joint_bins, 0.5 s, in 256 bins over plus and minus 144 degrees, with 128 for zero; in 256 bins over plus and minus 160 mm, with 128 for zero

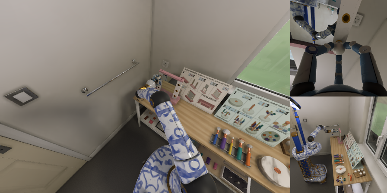R joints -42 68 6 67 66 -74 -117, 708 334 232, 95 -30 -1, 29 92 27, 29, tips 0 -22 146, 20 11 146, -19 12 147. Torso joints 569. Base. Head 22 50. Camera 11 180 809, 60 24 -76, 38 -93 0

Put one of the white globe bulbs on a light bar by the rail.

130 128 131 129 126 127 155 25 128 128 128 128 129 129 128 128 128 128 128 128 128 128 128
